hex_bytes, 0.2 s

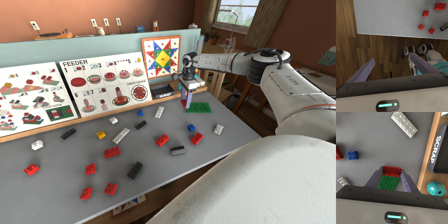R 106 458 565, 0 100 -1, -30 0 95, 62. L -434 213 -124, 0 100 0, 82 0 57, 128. Base. Head -34 44. Camera 514, 0 69 72, 100 0 0

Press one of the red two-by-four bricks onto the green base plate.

6A086F824805808A83962800800800800800800000800800800800800
